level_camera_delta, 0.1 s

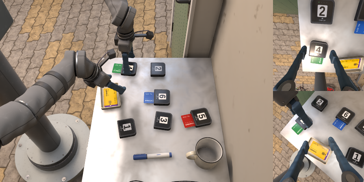R -127 803 596, 35 88 33, 69 0 -72, 70. L -75 837 730, 0 100 -1, -15 -1 -99, 82. Camera 1702, -4 82 57, 100 5 0

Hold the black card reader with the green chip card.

R500500500 L499516499500500500500
